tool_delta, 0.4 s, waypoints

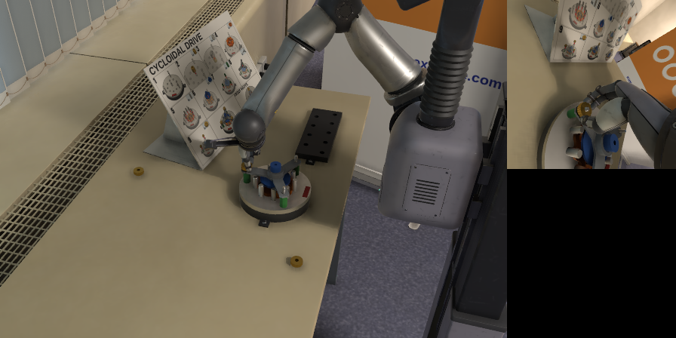R -17 812 1070, 0 100 0, 6 0 100, 18, tips 8 24 103, 21 55 105, 4 54 104, -9 37 47. Base. Camera 903, 0 61 79, 100 0 0

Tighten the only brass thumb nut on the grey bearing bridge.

R500501499500500501510t500493500i500507500m500507500r500500500 B500500500
